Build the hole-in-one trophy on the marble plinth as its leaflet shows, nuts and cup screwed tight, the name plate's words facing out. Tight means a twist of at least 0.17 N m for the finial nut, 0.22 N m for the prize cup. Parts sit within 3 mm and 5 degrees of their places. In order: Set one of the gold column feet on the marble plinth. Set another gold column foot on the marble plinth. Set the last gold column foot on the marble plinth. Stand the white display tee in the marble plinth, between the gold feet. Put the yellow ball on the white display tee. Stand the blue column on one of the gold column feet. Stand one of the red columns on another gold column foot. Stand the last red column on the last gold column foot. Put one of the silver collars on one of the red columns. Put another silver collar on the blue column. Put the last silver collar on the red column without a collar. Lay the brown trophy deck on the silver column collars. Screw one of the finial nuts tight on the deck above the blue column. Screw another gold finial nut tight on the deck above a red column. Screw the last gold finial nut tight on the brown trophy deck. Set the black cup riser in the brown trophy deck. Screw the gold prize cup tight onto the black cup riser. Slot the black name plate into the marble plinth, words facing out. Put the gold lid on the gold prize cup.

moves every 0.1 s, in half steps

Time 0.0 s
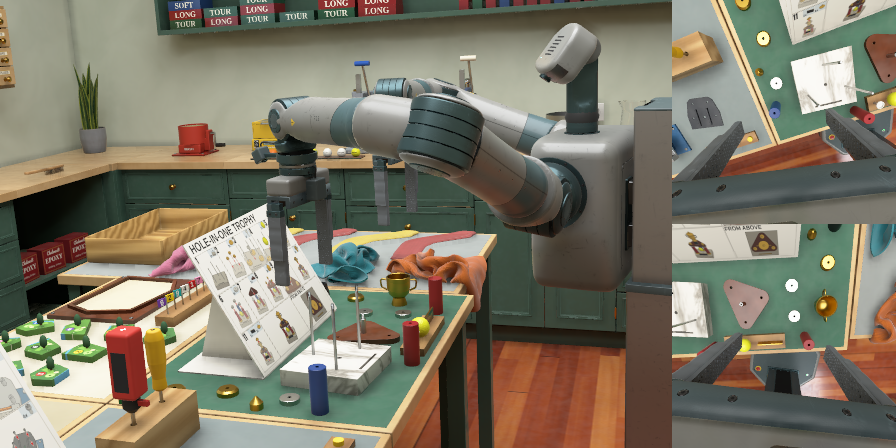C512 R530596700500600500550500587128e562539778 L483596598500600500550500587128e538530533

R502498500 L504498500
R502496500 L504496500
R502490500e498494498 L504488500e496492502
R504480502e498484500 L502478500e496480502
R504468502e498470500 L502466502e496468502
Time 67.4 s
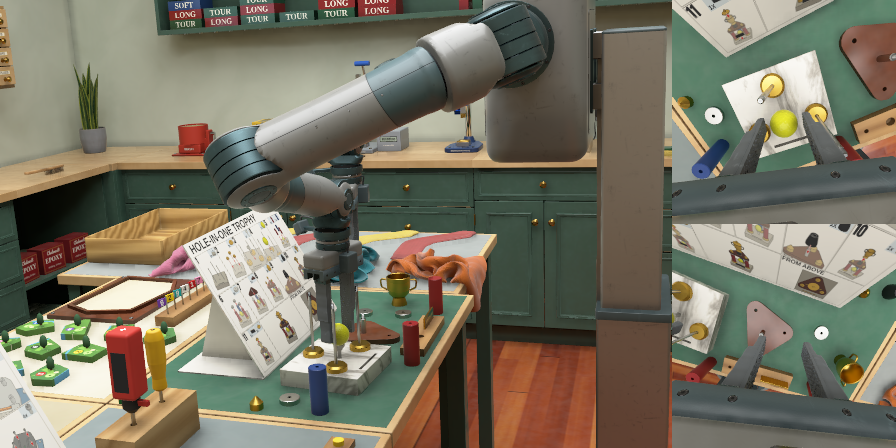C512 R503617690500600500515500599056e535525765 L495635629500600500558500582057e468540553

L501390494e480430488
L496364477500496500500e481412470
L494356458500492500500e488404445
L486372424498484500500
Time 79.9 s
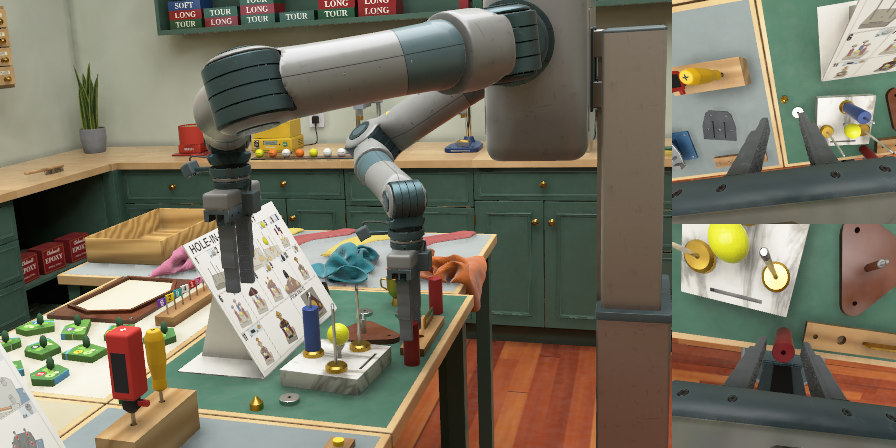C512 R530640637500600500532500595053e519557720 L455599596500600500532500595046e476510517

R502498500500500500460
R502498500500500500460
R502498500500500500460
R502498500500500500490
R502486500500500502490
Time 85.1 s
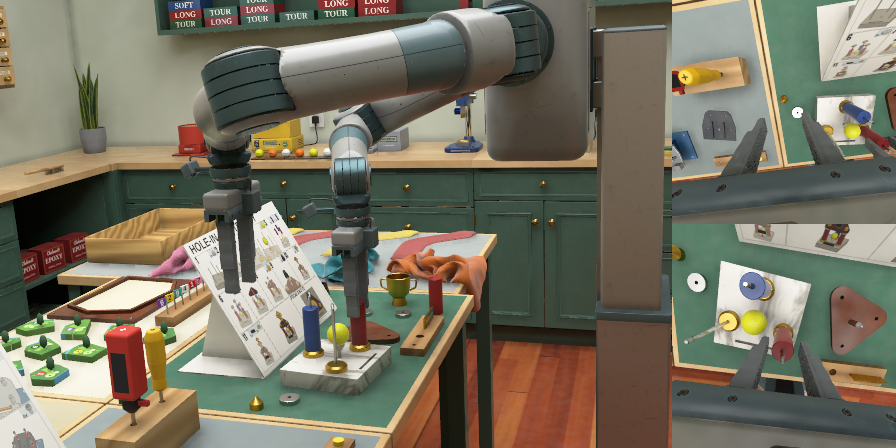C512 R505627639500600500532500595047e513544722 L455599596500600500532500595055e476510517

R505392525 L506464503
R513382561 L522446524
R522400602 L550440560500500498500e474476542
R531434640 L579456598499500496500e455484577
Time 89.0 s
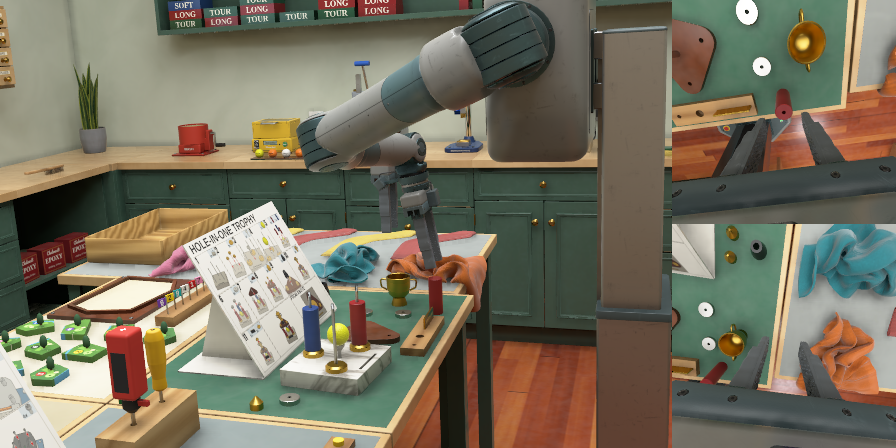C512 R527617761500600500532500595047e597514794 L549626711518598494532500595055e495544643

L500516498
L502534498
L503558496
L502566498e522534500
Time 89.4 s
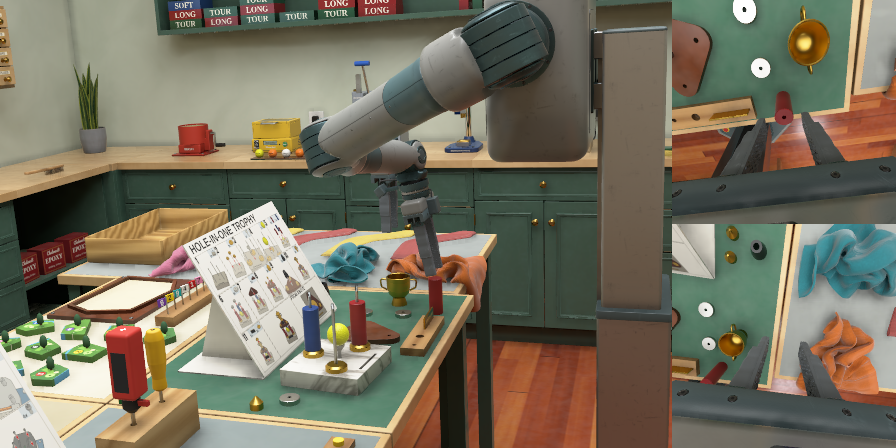C512 R527617761500600500532500595047e597514794 L549632711519598493532500595055e497547643

L502562498e522530502
L500546498
L502526498
hold
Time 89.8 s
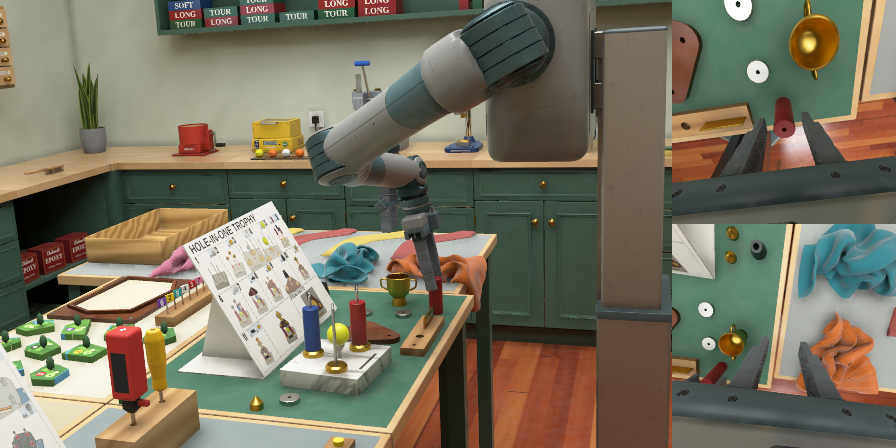C512 R527617761500600500532500595047e597514794 L549640711519598493532500595055e499551643

hold
hold
hold
R503498496500500500512 L501498496500500500460
L501498496500500500460
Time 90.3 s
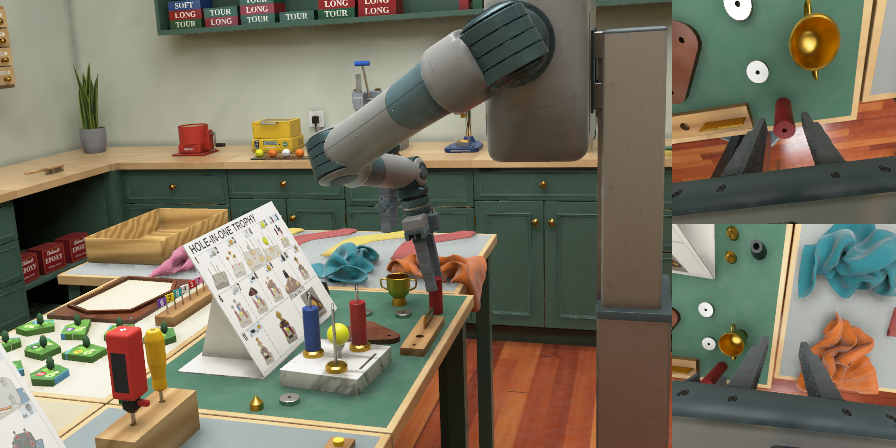C512 R527617761500600500532500595059e597514794 L549640711518598494532500595038e499551642

L500498498500500500460
L502498498500500500469
hold
R500498498
L501488496
L501468496
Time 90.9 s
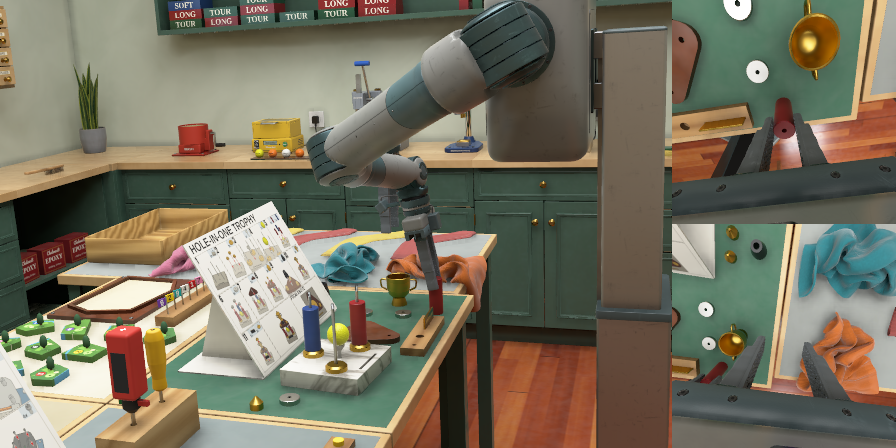C512 R527617761500600500532500595059e597514794 L550640711519598493532500595031e500551643

L496432491
L490394480e455442490
R501486496 L477370457e434426473
R501468492 L461368428
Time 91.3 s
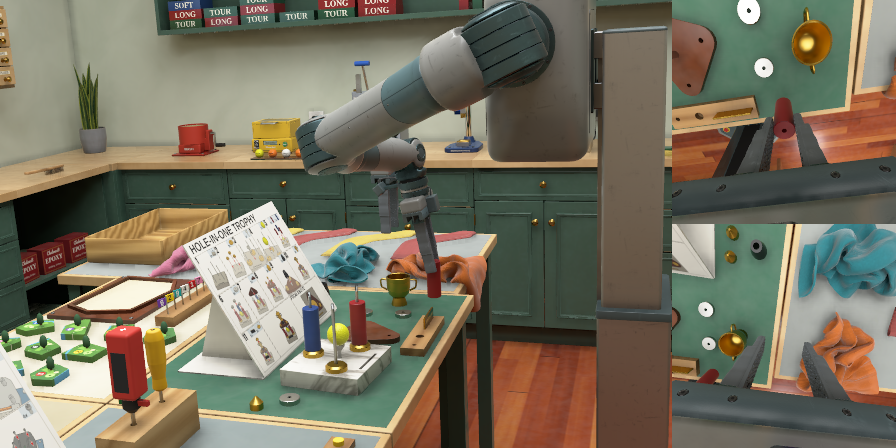C512 R527617761500600500532500595059e597514794 L548627709518598494532500595031e493544641

R504456470 L447384401
R507458430 L433408378
R508482390 L426428364
R509518363 L421442355e413456368
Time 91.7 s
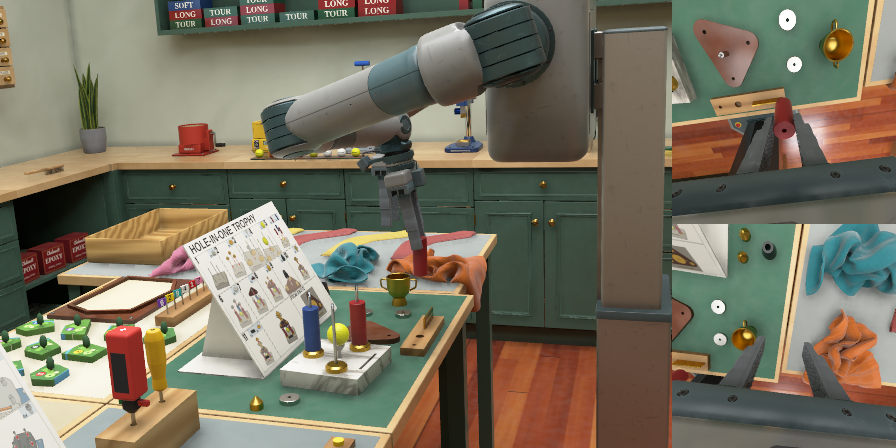C512 R527611754500600500532500595059e596513794 L539610693518598494532499595031e479534627

R509548351 L418448352
R512566348e391558472 L420452353
R512572346 L420452353
R512576346 L420452353
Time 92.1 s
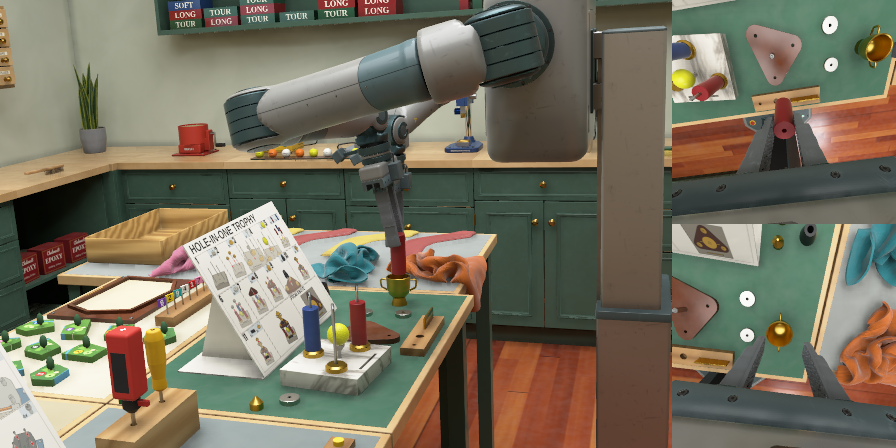C512 R528620730500600501532499595059e580521790 L526603670518598494532500595031e467527604

R512584360 L420452353
R511596386 L420452351
R507594420 L420452353
R504580454 L420452353
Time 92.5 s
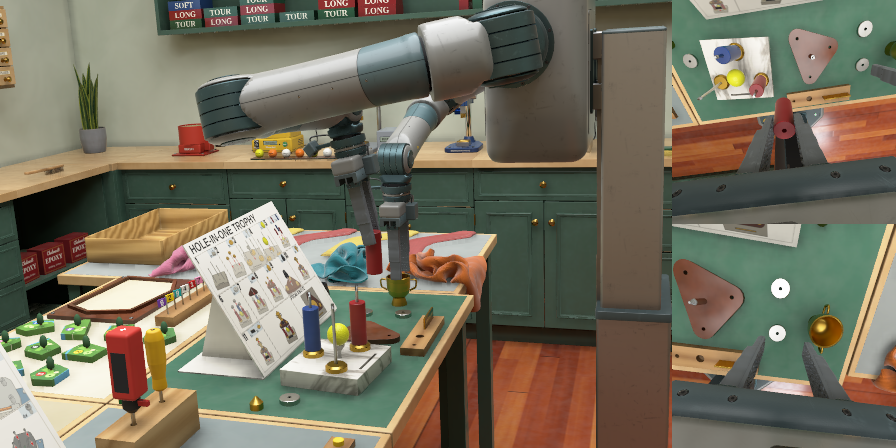C512 R530634711500600501532499595059e565536781 L513595647518598494532500595031e461521577

R504554478 L420454353e507448318
L420456353e520450315
L426478362e531466333
L437514380e536494360
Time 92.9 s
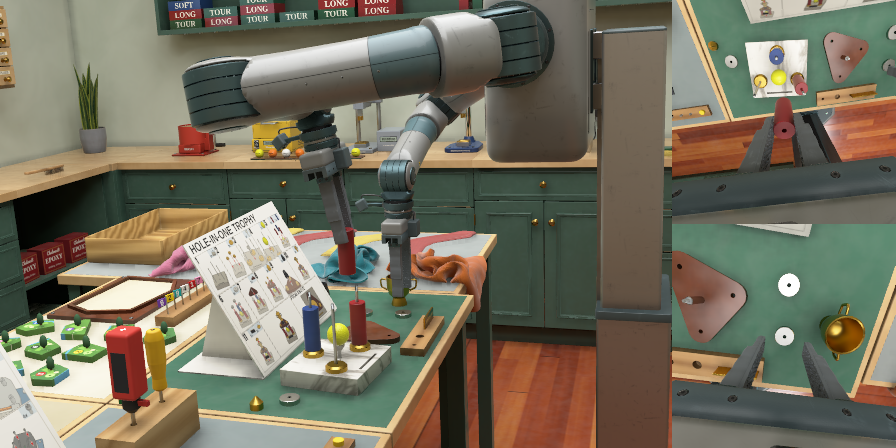C512 R530641709500600500532500595059e564541779 L500589625519598494532499595031e463513548

L453544412e530512402
L471556448
L488544477500500500500
L497526493
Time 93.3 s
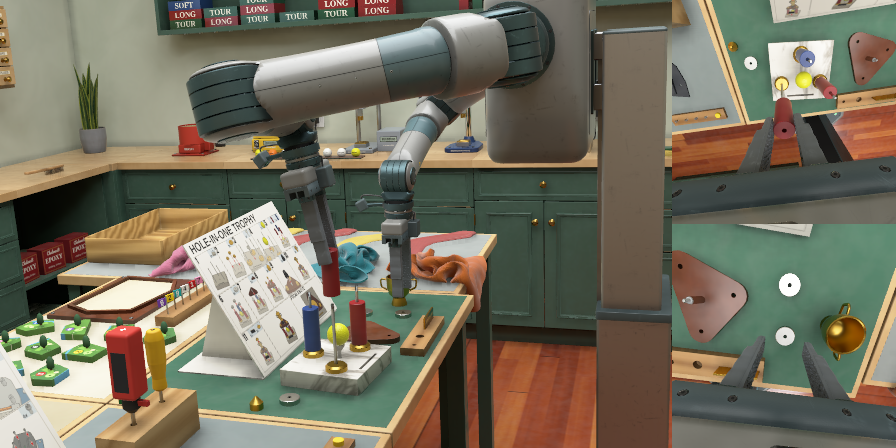C512 R530641708500600500532500595059e564541779 L493596614519598494532500595031e467515536

hold
L502502498
hold
hold
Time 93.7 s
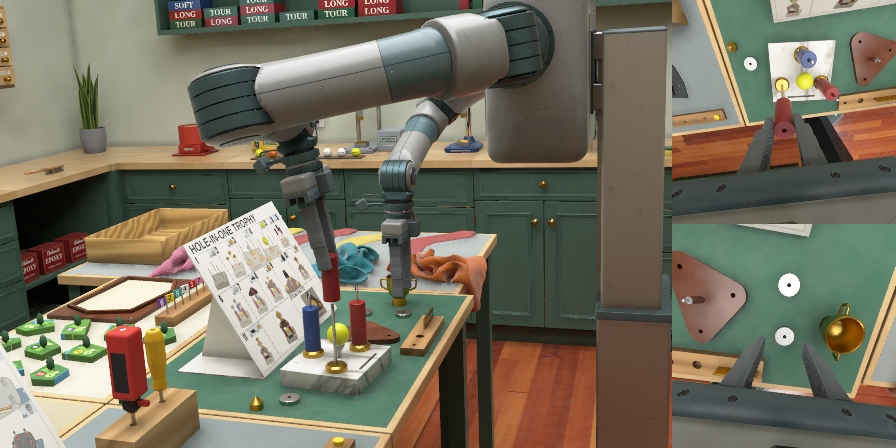C512 R530641709500600500532500595059e564541779 L493597613519598494532500595031e467516535

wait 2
R502500500 L502498500
L502498502
R502500500
hold
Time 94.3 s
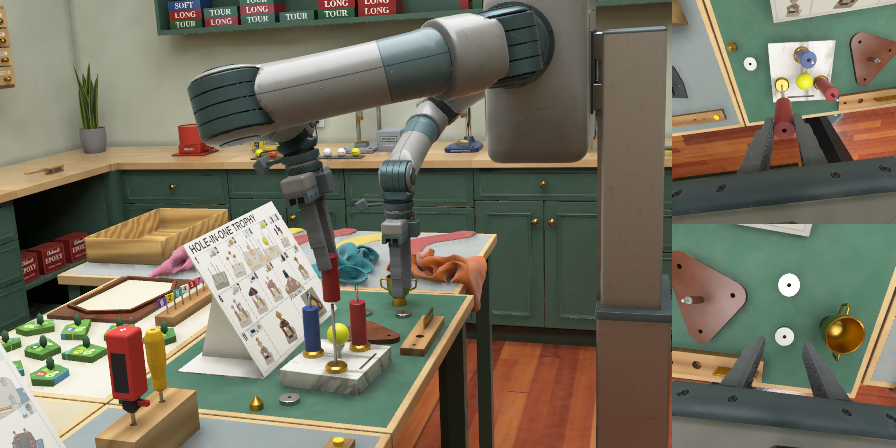C512 R530641709500600500532500595059e564541779 L493597614519598494532500595031e467516535

hold
hold
L504502499
L504506499
L504510499
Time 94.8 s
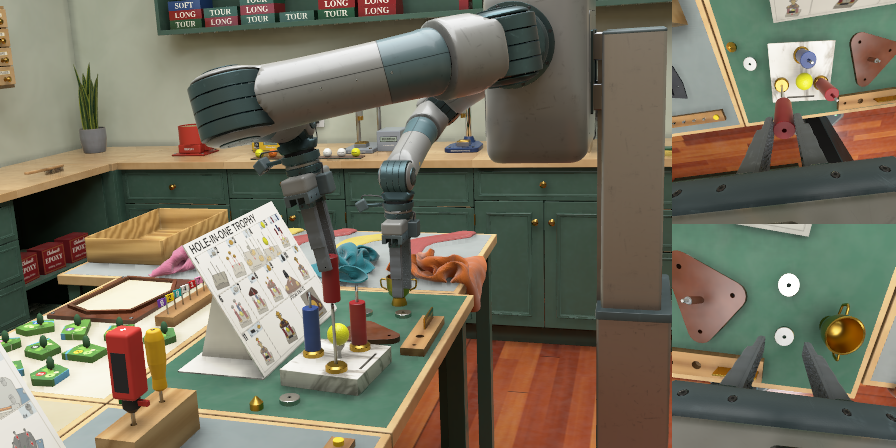C512 R530641709500600500532500595059e564541779 L493598614519598494532500595031e467517535

L502510498
L502510498
L502510498
hold
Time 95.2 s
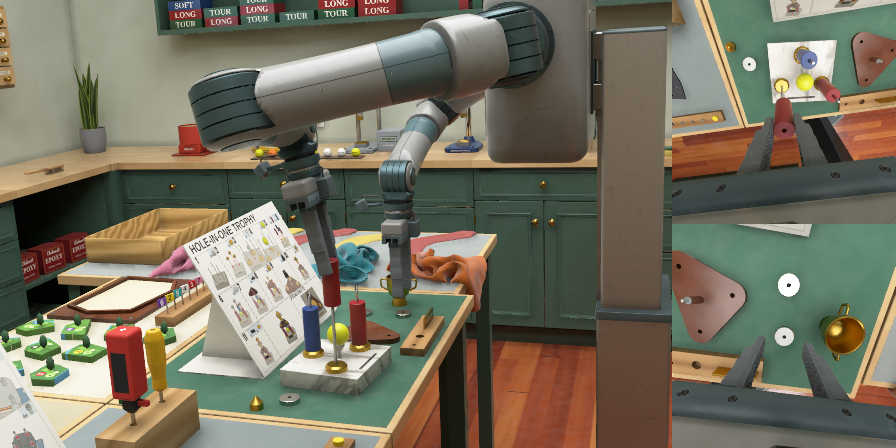C512 R530641709500600500532500595059e564541779 L494600614519598494532500595031e468518535

hold
hold
hold
R502516500 L502520498
R502536500 L502546498
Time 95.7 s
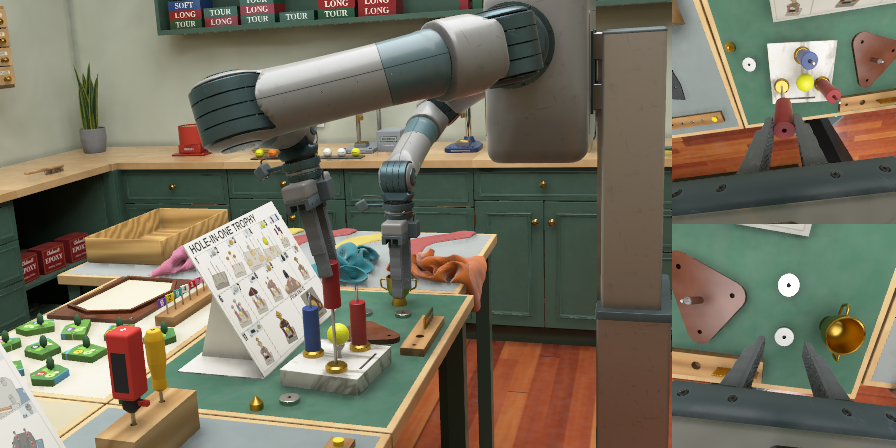C512 R530642709500600500532500595059e564541779 L494601614519598494532500595031e468518535

R502560500 L502584498
R502568498 L502612500
R502562498 L502622500
R502546498e492520486 L502616498e511562516
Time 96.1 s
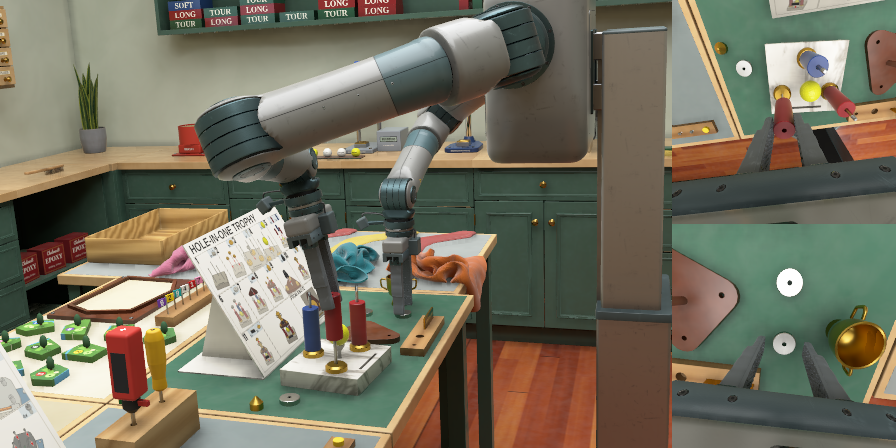C512 R530653709500600500532500595059e564546777 L493618614520598494532500595031e469528537

R502526500 L502588498
L502560498
R502504500 L502532498
hold
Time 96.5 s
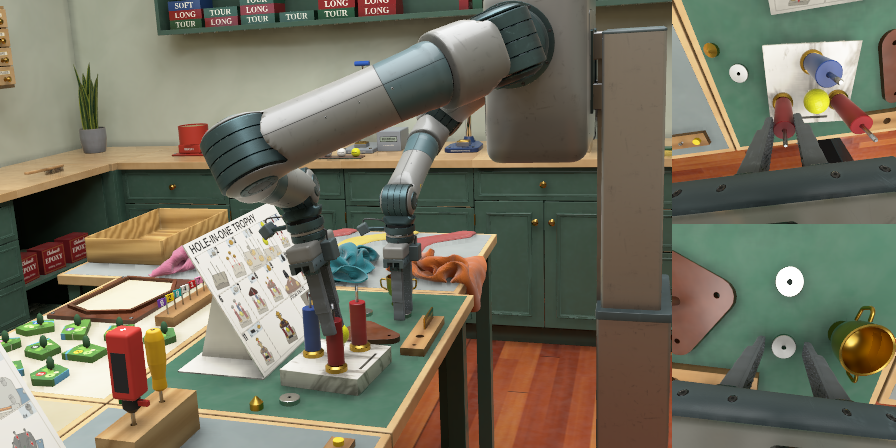C512 R530655709500600500532500595059e564547776 L494628614519598494532500595031e470534538

hold
hold
L502498500
hold
hold
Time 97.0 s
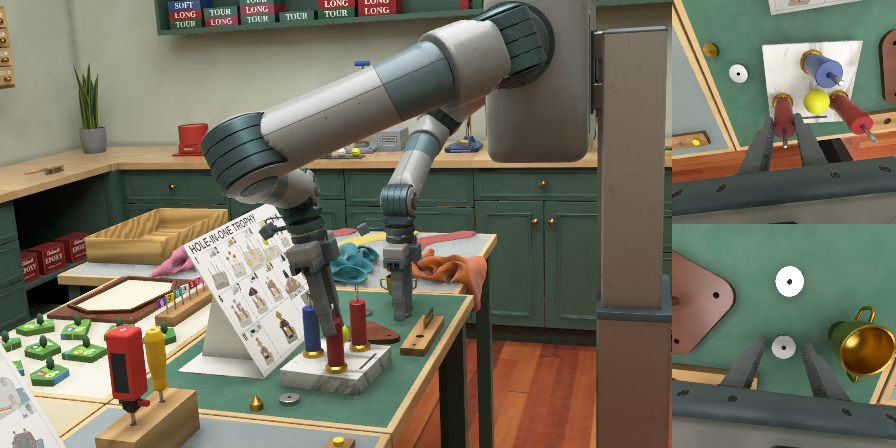C512 R530655709500600500532500595059e564548776 L493628614519598494532500595031e470534539

hold
hold
L502498498
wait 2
R502498498500498500460 L502498498500500500516
R502498498500498500460
R500498498500500500460
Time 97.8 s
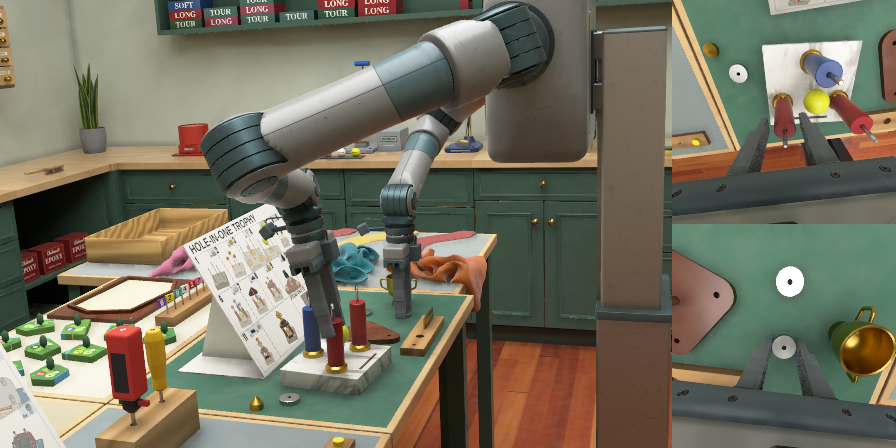C512 R530655709500600500532500595037e564547776 L494628614519598494532500595047e470534538

R500498498500500500490
R500494500500500500490 L500494500
R502476500500500500490 L500476498
R501448496 L496448497500500502500
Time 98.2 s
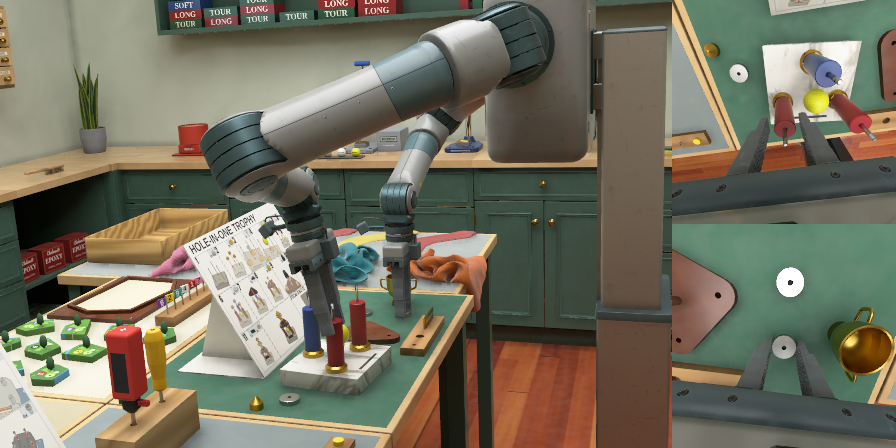C512 R530654709500600500532500595037e564547776 L493627614519598494532500595047e470534538

R497406483 L478408488501500504500
R490374464 L453380477502500509500
R478362435 L418374458504500511500
R469370407 L390384445505500515500e516408426
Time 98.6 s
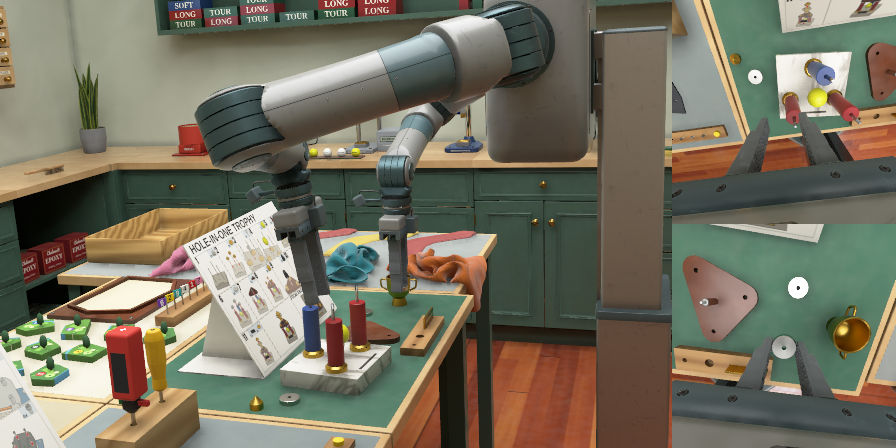C512 R528635703500600500532500595037e561541777 L485609610514599495532500595047e470524532

R460390379e376480432 L370398435505500517500
R453408361e360490409 L360412431507500520500
R449420350e356494390 L364438434507500520500
R447426348 L379468441505500517500
